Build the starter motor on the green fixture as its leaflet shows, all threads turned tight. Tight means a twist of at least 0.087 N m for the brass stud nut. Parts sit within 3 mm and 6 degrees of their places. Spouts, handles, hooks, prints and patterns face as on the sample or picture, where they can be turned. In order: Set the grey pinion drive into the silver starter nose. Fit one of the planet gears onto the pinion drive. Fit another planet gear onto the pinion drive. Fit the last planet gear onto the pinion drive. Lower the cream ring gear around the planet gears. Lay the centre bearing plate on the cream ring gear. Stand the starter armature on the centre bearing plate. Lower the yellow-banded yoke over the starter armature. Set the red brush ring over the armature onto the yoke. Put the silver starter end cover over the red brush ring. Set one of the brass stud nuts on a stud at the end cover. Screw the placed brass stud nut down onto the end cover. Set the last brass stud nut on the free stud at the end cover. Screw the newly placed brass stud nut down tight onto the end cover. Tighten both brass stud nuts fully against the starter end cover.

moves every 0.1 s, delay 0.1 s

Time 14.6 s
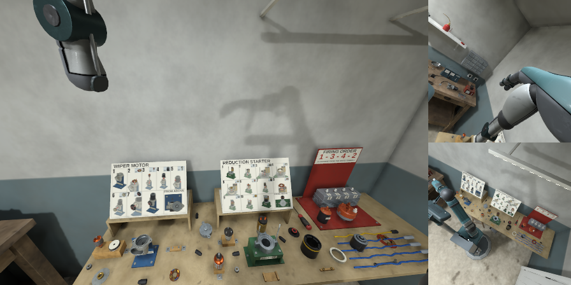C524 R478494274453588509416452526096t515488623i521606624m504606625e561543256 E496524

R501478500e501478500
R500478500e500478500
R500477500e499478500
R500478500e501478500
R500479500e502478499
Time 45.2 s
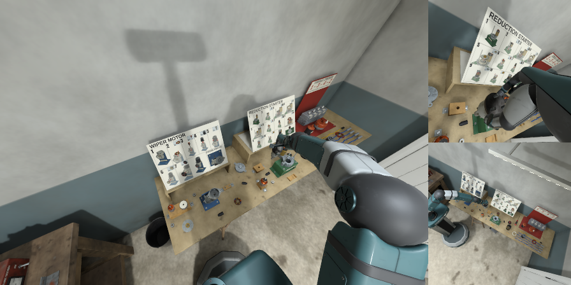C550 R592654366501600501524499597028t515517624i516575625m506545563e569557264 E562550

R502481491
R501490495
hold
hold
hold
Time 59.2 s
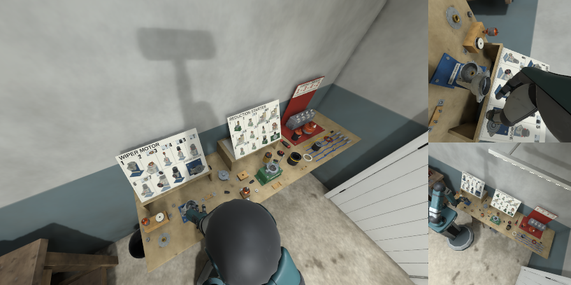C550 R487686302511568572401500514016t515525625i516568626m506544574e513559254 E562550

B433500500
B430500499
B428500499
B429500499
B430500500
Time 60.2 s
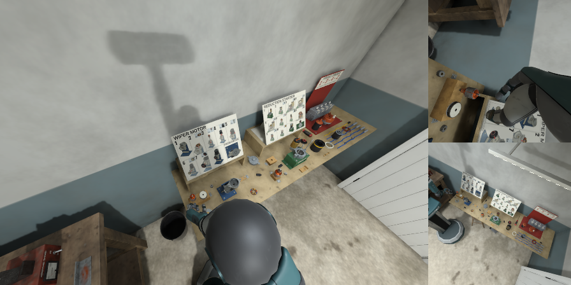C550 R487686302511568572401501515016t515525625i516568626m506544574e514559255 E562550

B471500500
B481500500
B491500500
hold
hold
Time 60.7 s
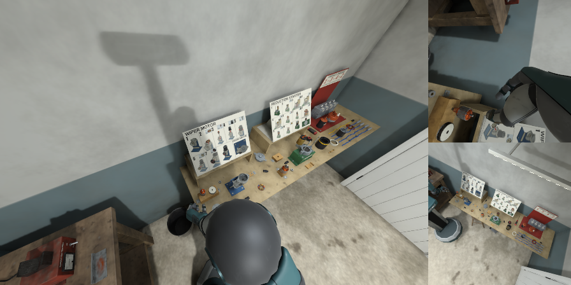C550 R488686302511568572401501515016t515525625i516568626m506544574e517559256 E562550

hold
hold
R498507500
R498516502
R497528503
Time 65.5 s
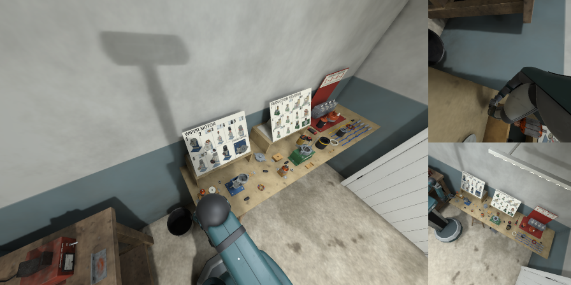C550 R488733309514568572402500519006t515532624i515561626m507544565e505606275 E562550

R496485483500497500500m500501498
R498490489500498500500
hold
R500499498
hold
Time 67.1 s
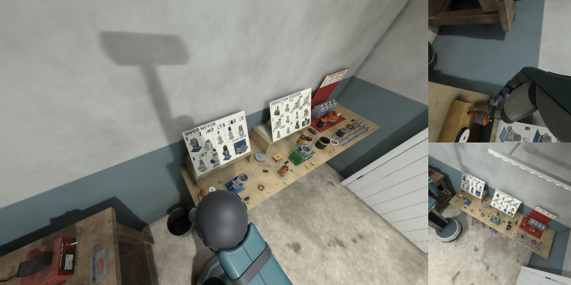C550 R489697304513568572402500517006t515532624i515561626m507545563e512570263 E562550

R538475522500511500500
R545484526501513500500
R547487527501513500500
R548488527500513499500
R549488527500513499500
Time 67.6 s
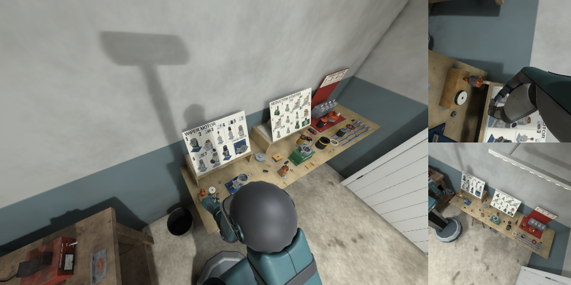C550 R511687316527568568407500538006t515532624i515561626m507545563e528561264 E562550

R549488527500513500500
R549488527501513500500
R550488527500513500500
R550488527500512500500
R549488527500512500500
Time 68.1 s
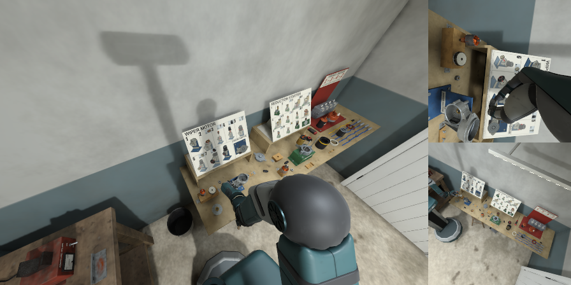C550 R536681330542568560418500558006t515532624i515561626m507545563e543556264 E562550

R549488527501511500500
R549488526501511499500
R549488526500511499500
R549488526500510500500
R549488526500510500500
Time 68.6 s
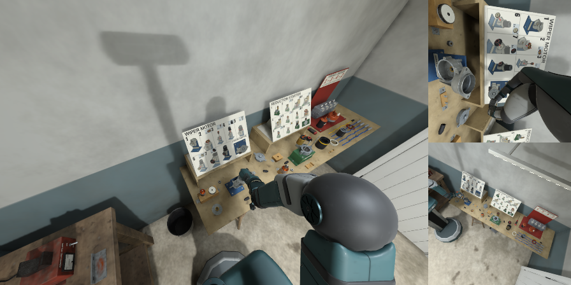C550 R560675344553568551431500572006t515532624i515561626m507545563e554555264 E562550

R549489526500510500500
R549489526500509500500
R545489524500508499500
R539490521501507499500t500508498
R530492515501505500500
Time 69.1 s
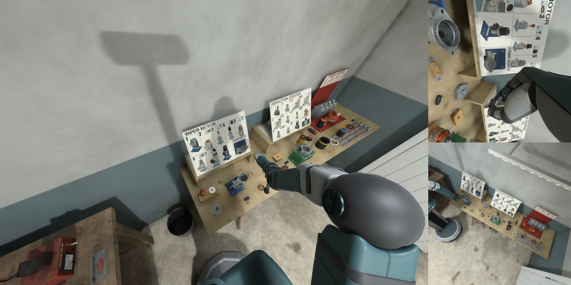C550 R584670357560568542443500582006t515532624i515561626m507545563e563557265 E562550

R521495510500503500500
R511497505
hold
R501499499501500500500
hold
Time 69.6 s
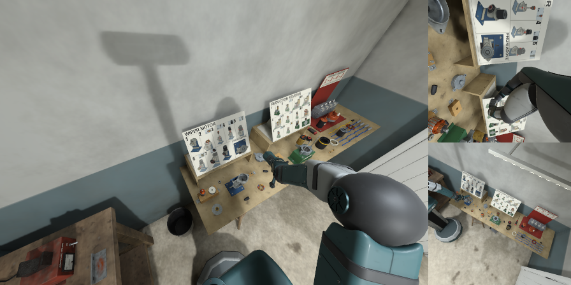C550 R589668359561568540445500584006t515532624i515561626m507545563e565558265 E562550

R500500500500500500500
R500500500
hold
hold
B505500500
B514500500
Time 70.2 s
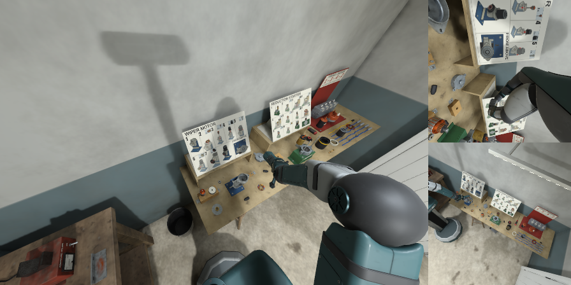C550 R590668359561568540445500584006t515532624i515561626m507545563e566558266 E562550

B525500500
B535500500
B544500500
B552500501
B559500501
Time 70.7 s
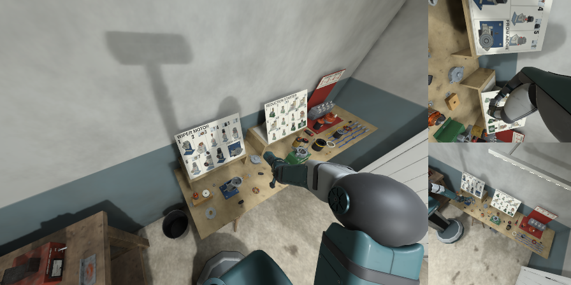C550 R590668359562568540445500584006t515532624i515561626m507545563e568558267 E562550

B565500501
B569500500
B571500501
B572500501
B571500501
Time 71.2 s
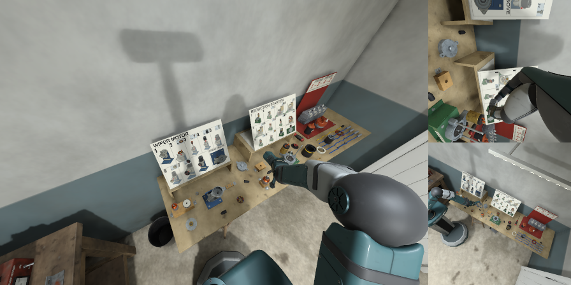C550 R589668359561568540445500584006t515532624i515561626m507545563e569558267 E562550

B569500500
B564500500
B560500500
B553500501
B545500501
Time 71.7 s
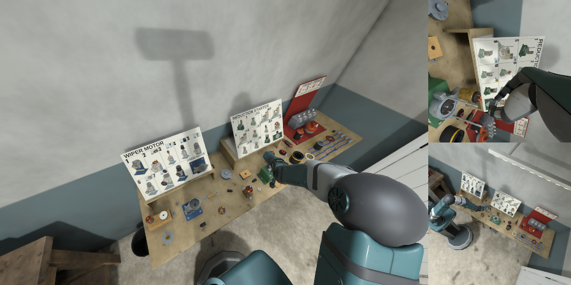C550 R589668359561568540445500584006t515532624i515561626m507545563e568558267 E562550

B535500500
B526500500
B516500500
hold
hold
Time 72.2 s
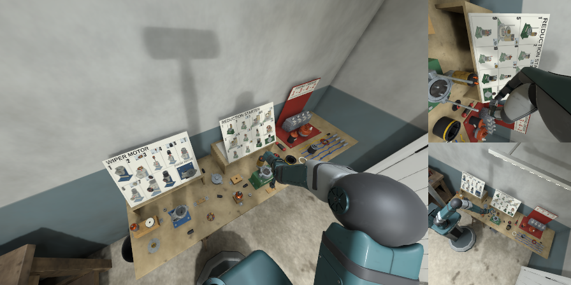C550 R589668359561568540445500584006t515532624i515561626m507545563e565558265 E562550

hold
hold
hold
R500508502
R498516503
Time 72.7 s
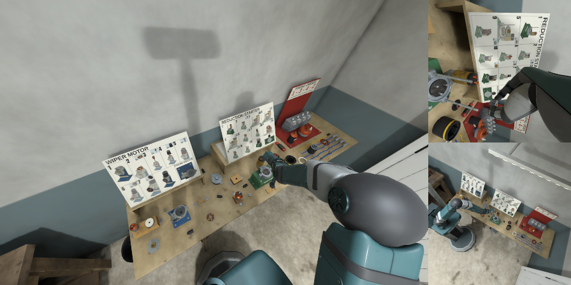C550 R589668359561568540445500584006t515532624i515561626m507545563e565558266 E562550

R498526504
R499531504
R499530502
R499525501
R499522500
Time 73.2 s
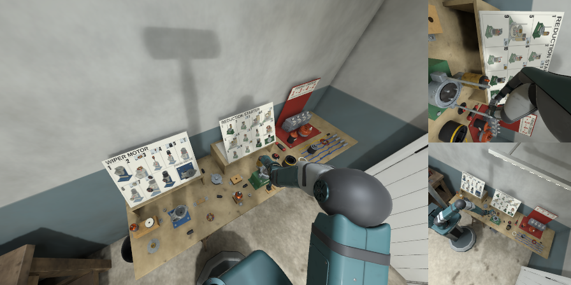C550 R589682361561568540445500584006t515532624i515561626m507545563e567568274 E562550

R499522500500500500500
R499521500
R500521499
R500520499
R500521499
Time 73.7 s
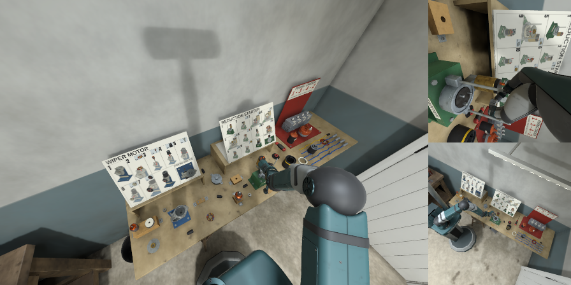C550 R589693361561568540445500584006t515532624i515561626m507545563e568577279 E562550

R499521500
R500521500
R500519500
R500517499
R499510500
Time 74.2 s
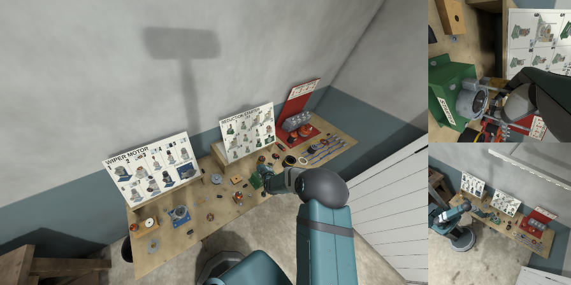C550 R589704361561568540445500584006t515532624i515561626m507545563e568585283 E562550

hold
hold
hold
hold
R500502498
R500504496501500500500
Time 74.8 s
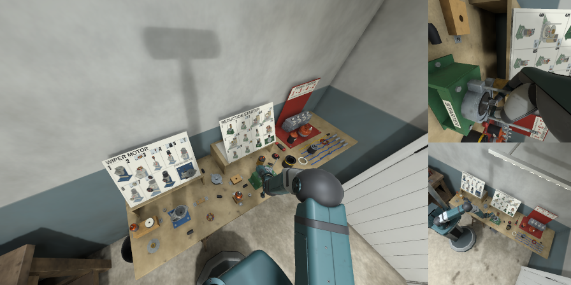C550 R589706361561568541445499584006t515532624i515561626m507545563e568586284 E562550

R500506497
R500508498
R500508499
R500507499
R500505499
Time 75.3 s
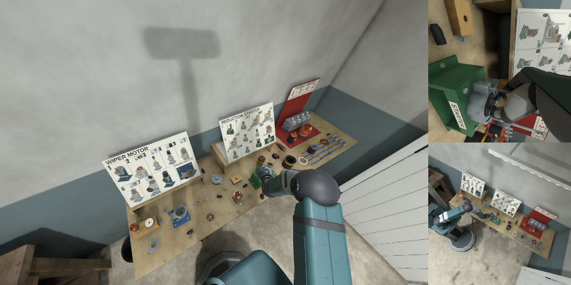C550 R588709361561568541445499584006t515532624i515561626m507545563e568589285 E562550

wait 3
Rt500504499i501495499
Rt501500500i500499500
Rt500498500i500502500
Rt500496500i500504500
Rt500496500
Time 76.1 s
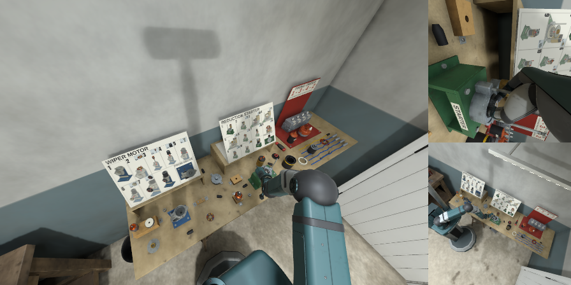C550 R588710361561568541445498584009t515530625i515563626m507545563e568589285 E562550

Ri500503500
R501500498
hold
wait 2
R501496499
R500488499
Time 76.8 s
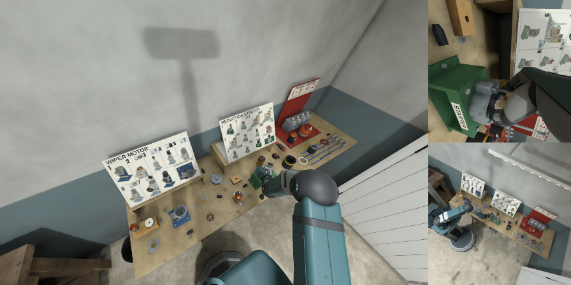C550 R588710361561568541445499584014t515527625i515567626m507545563e568589285 E562550

R500477499
R500466499
R500459499
R500456499
R500456499
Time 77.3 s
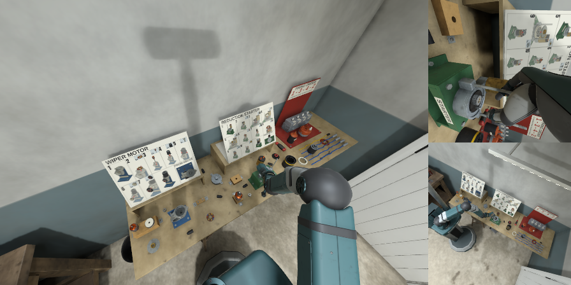C550 R588696361561568541445499584014t515527625i515567626m507545563e567576279 E562550

R500456499
R500462499m500500502
R501471500m500499506
R501482500i500499500
R501492500t500501500m500500505
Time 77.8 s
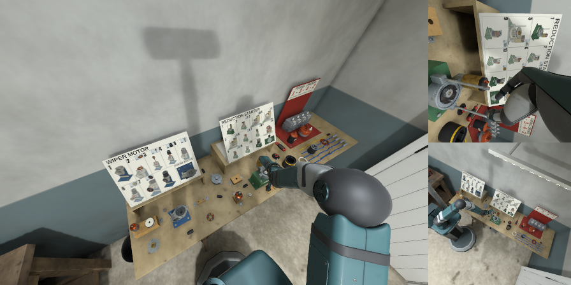C550 R588677361561568541445499584014t515527625i515567626m507544567e566563271 E562550

Rm499501504
hold
Rm500500502
R500500499500501501500t500498500i500502500m500500502
R498499496498502503500
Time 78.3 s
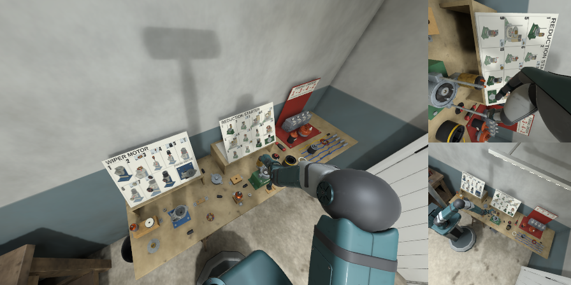C550 R588676360561568541445499584013t515528625i515566626m506544571e566563270 E562550

R496499493496503506500t500498500m500500502
R495499490494505509500
R495499488494508512500m500499501
R495499488493510514500m500499501
R495498490493511515500
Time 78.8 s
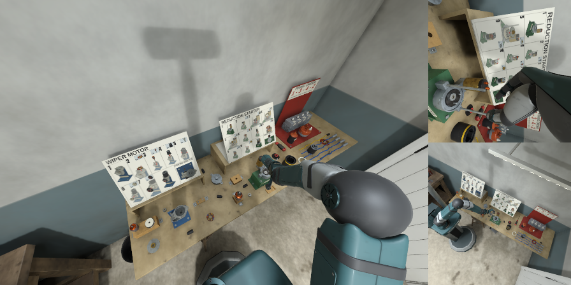C550 R586676355553579530453498589015t515526625i516568626m506544574e565559267 E562550

R495499491494512515500
R496499491495513514500
R497499492495513514500
R497499493496514513500
R498500493497514513500
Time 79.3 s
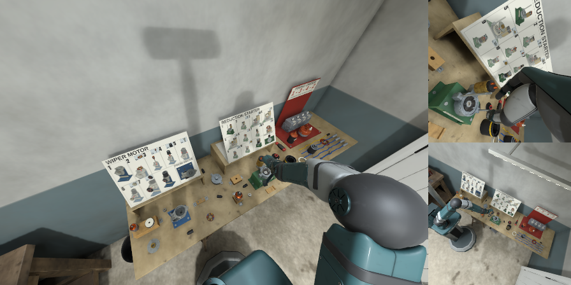C550 R583676350535593511475498597015t515526625i516568626m506543574e565557264 E562550

R498500493498515513500
R498500493498515513500
R499499494499515512500
R499500494500515512500
R499500494501515512500
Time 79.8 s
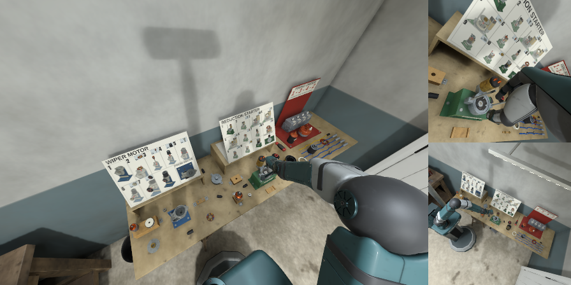C550 R581676347514599501502499600015t515526625i516568626m506543574e566555263 E562550

R499500493501516511500
R499500493502516511500
R499501493503516511500
R499500493503516511500
R499500493504515511500
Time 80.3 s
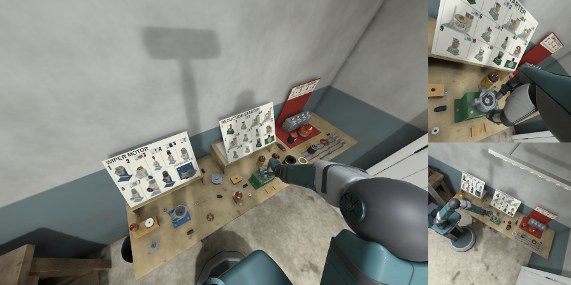C550 R580677343494600503530499595015t515526625i516568626m506543574e566554261 E562550

R499501492505515511500
R499501491505515511500
R498501491506515511500
R498501491507515511500
R498501490508514511500
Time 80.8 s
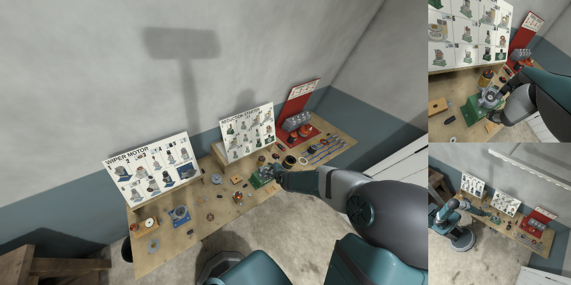C550 R578677339477596517556499583015t515526625i516568626m506543574e567553260 E562550

R497501490508514510500
R496502489509513510500
R496502488510513510500
R495502486511512511500
R495502485512511510500
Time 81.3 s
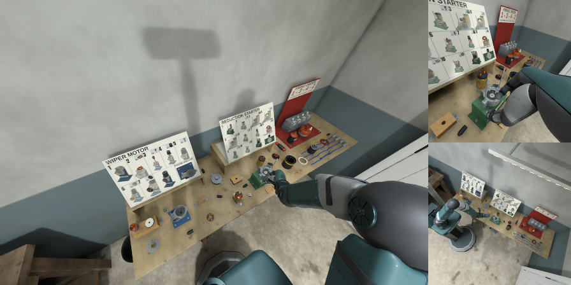C550 R576677335466586538574499567015t515526625i516568626m506543574e567553260 E562550

R493505484513510510500
R492508482514509510500
R492518483513508509500
R494534486510506507500
R496546491506503505500
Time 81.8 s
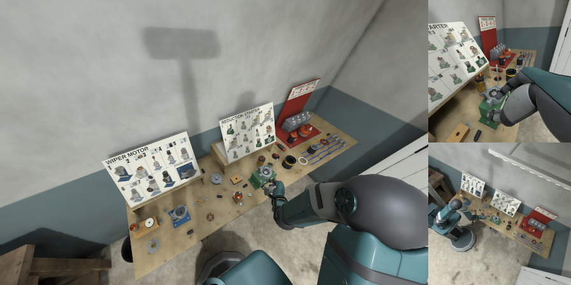C550 R573682327461568562584500554015t515526625i516568626m506543574e569564271 E562550

R498550497503501502500
R499548499
R500546499
R501544499
R501543500
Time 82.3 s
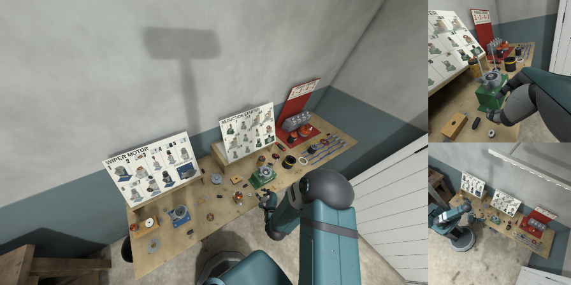C550 R572707326460564565585500552015t515526625i516568626m506543574e572590285 E562550

R501542500
R501541500
R501536499
R501528499
R501517499
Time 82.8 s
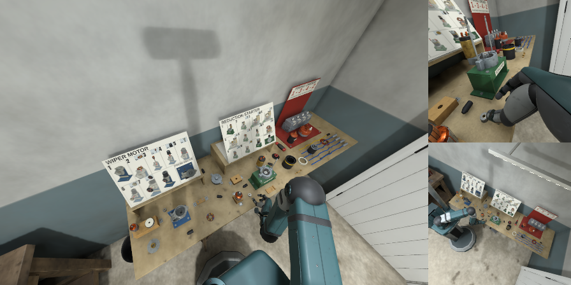C550 R572727326460564565585500552015t515526625i516568626m506543574e573610289 E562550

R501508499
hold
hold
R500499500
hold
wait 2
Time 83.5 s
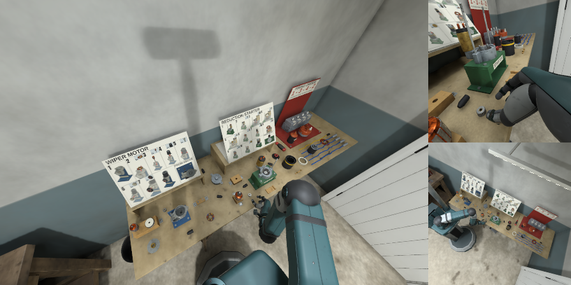C550 R572731326460564565585500552015t515526625i516568626m506543574e573612289 E562550

R500499500
hold
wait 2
R497503504500499500500
R493505509500498500500
R490507514500497500500
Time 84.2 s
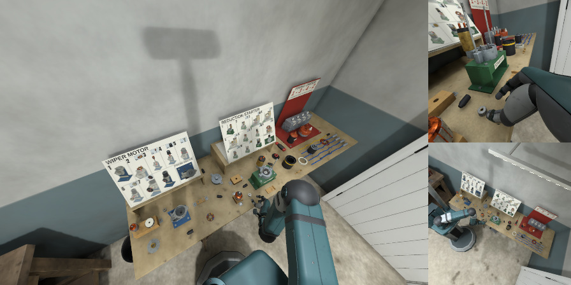C550 R570731327459564565584500554015t515526625i516568626m506543574e571613289 E562550

R490508517500497500500
R490510516500497500500
R492511513500498500500
R495512507
R498510503500499500500
